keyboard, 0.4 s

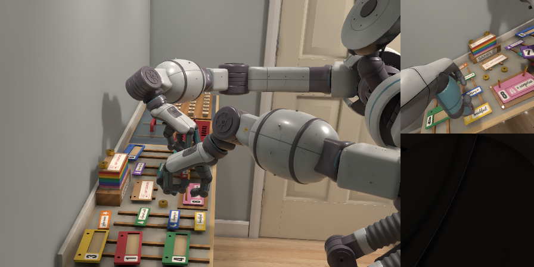R -22 604 1434, 11 99 8, 81 -4 -58, 7, tips 25 38 133, 26 75 136, 9 56 79. L -16 603 1156, 0 99 14, 100 0 -4, 16, tips 24 -32 133, 26 -84 135, 8 -54 92. Base. Camera 681, 2 35 94, 100 -4 0

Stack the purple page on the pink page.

R> d13 s91 q24 x7
